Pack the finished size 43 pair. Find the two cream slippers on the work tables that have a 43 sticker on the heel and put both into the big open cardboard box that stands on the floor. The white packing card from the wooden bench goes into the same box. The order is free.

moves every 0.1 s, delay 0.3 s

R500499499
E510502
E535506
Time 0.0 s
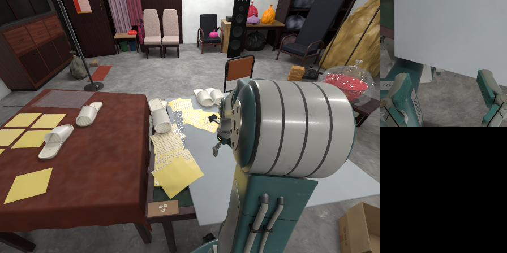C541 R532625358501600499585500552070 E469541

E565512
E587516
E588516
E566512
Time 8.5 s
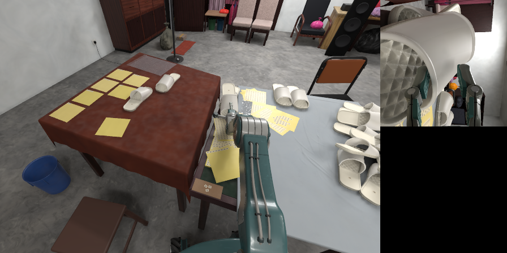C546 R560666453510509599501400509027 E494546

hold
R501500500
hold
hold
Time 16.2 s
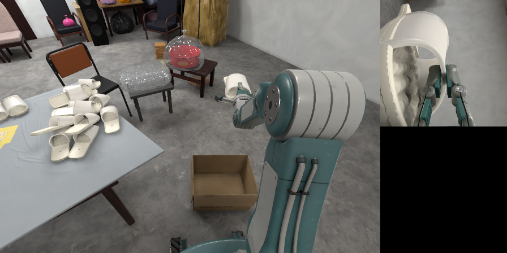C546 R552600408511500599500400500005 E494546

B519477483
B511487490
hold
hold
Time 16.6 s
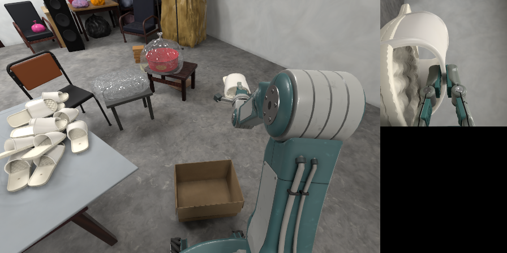C546 R551600408511500599500400500005 E494546

hold
hold
hold
hold
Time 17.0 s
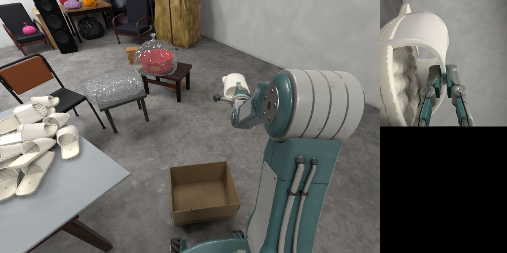C546 R550600408511500599500400500005 E494546

hold
hold
hold
R493512495496499500500
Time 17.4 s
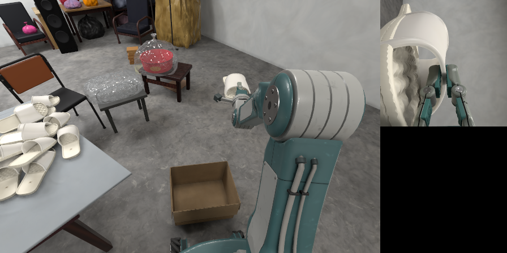C546 R551600408511500599500400500005 E494546

R485526491492497501500
R477539487488496501500
R473547484485495501500
R471552483484494501500
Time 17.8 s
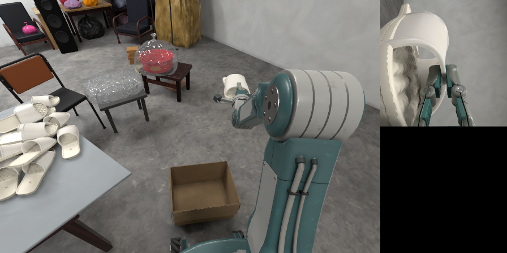C546 R550602407510502599500400502005 E494546

R471552483484494500500
R471551483485494500500
R471551483485494500500
R471551483485494499500
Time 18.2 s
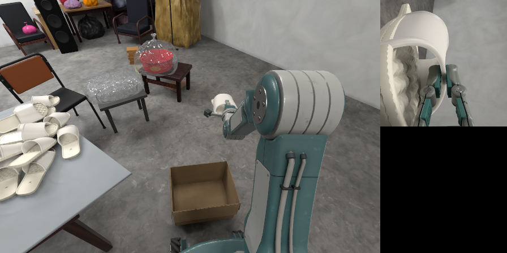C546 R539622401503523597501403523005 E494546

R471551482485493499500
R471551482485493499500
R471550483486494498500
R471550483486494498500
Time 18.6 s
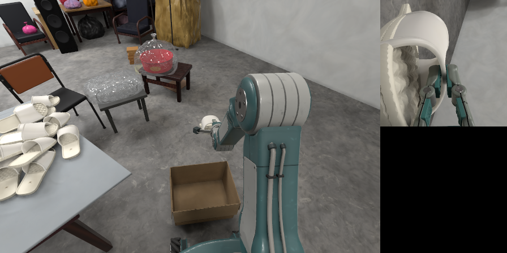C546 R526645394495545589497410544005 E494546

R472551483486493498500
R474552483487493498500
R475552484488494498500
R477553485489495498500
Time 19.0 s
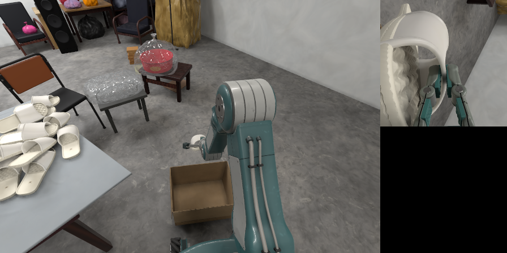C546 R513667387489563577490422562005 E494546

R479554486489495497500
R482556487490496497500
R485556489491497497500
R487557490492498498500
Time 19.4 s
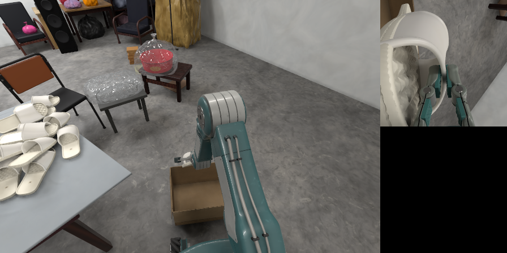C546 R502691380485576563482435574005 E494546

R489558492493499498500
R492558493494500498500
R495558494494500498500
R497558495496500499500
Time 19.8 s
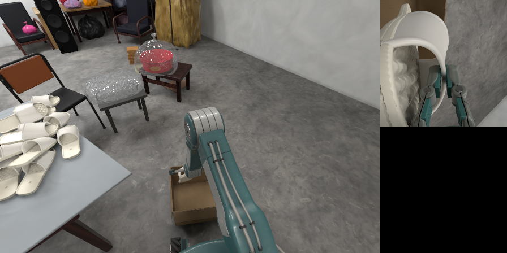C546 R495717376486585551475447581005 E494546

R498559496497501499500
R499559497498502500500
R499559497499502500500
R499558497500502500500
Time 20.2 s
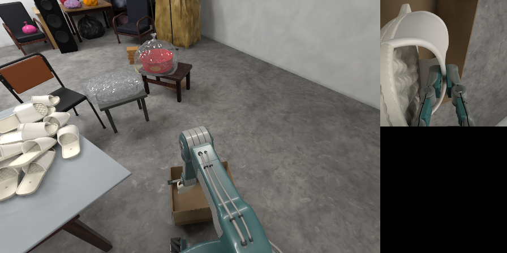C546 R492743373488589543474455585005 E494546

R498557497501502501500
R499550498
R500543499
R500532500
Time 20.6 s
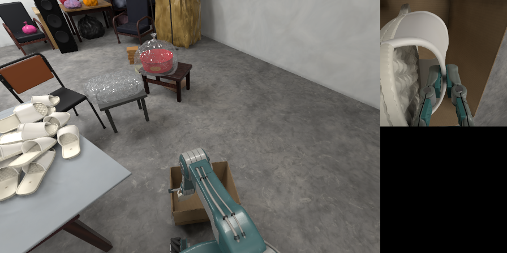C546 R491767372489590542475457587005 E494546

R500522500
R500509501
hold
hold
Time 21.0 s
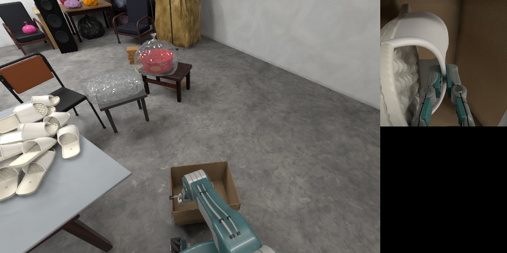C546 R491790371489590542477456587005 E494546

hold
hold
hold
hold
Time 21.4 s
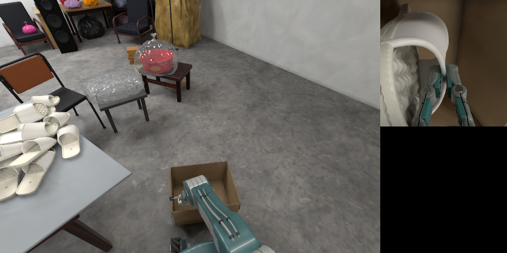C546 R491793372489590543477456587005 E494546

R500499500
hold
R501498500
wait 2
R500498500500500500540
R500498500500500500540
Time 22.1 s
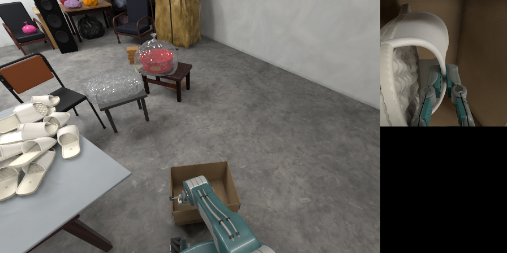C546 R491793372489590543477456587005 E494546

R500498499500500500540
R500498499500500501540
R501499500500500501538
R501499500
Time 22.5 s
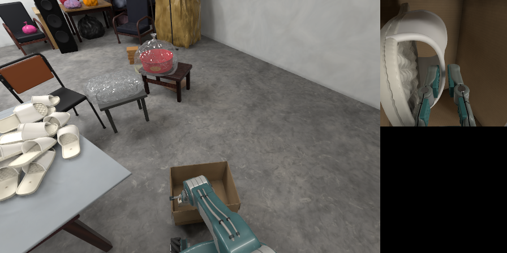C546 R491793372489590543477456587009 E494546

hold
hold
hold
hold
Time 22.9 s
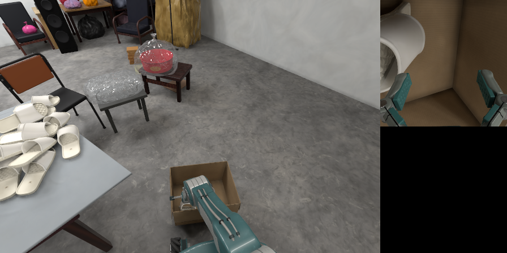C546 R491793372489590542477456587070 E494546

R501490498500500499500
R502476494499500499500
R503459491
R505447489500499500500
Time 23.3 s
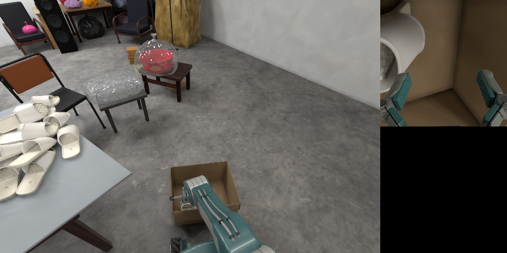C546 R491793372489590542477456587070 E494546

R507439490502497499500
R509437494503495498500
R510437499504493497500
R512438501505492497500
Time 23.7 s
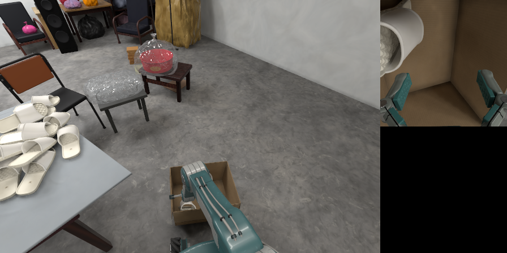C546 R492778369489590542476457587070 E494546

R513437502507491497500
R512437503508491497500
R512437504508492497500
R513438505508492496500
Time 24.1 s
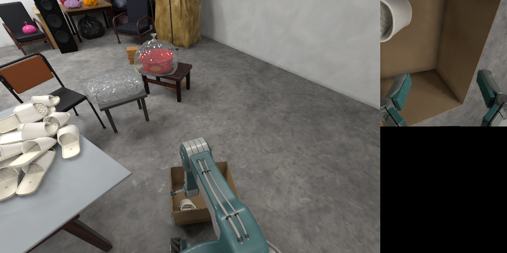C546 R496752367488588546467453581070 E494546

R513438507509492496500
R513438509510492495500
R513437511511492495500
R513438513511492494500
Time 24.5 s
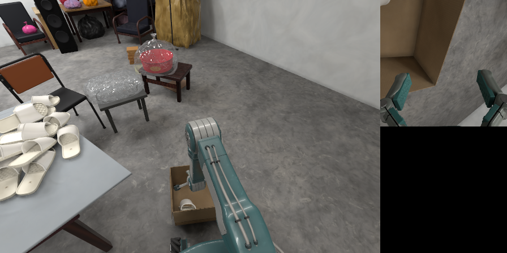C546 R501725369486583555454446570070 E494546

R513438514512493493500
R513439516512493492500
R513440518512493492500
R513440519512493491500
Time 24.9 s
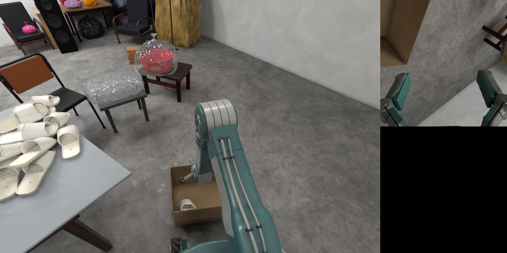C546 R506699373485575565442440556070 E494546

R514440520513494490500
R514440519513494489500
R514440519513495489500
R513440519513495489500
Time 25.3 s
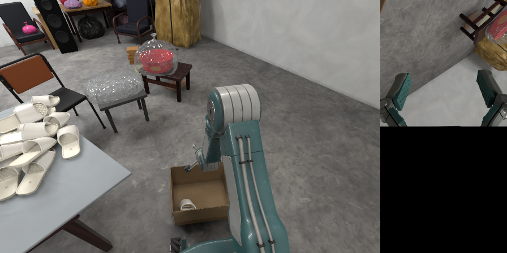C546 R511674381486564575430440538070 E494546

R513440520513496489500
R513440519514496488500
R513440518514496487500
R513440519514497487500
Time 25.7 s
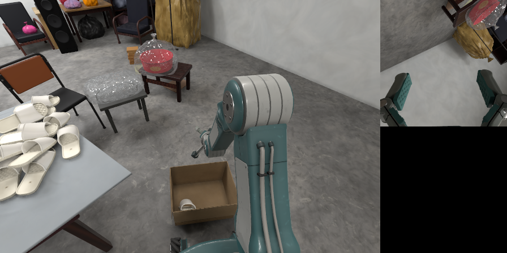C546 R516649390488551585418447521070 E494546

R512445517512498489500
R510455513510499490500
R507470509507500493500
R504486504
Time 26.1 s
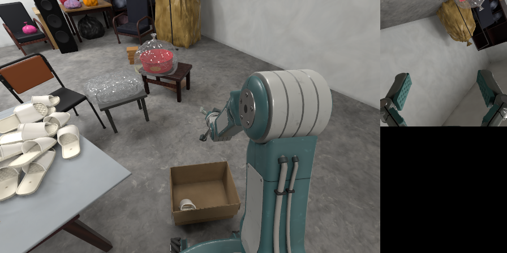C546 R522623398491535593408461506070 E494546

hold
hold
hold
hold
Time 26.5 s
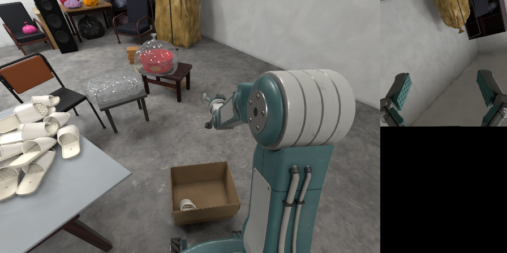C546 R525610403493526596405470502070 E494546

hold
R500499498
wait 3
B499501501
B495507504
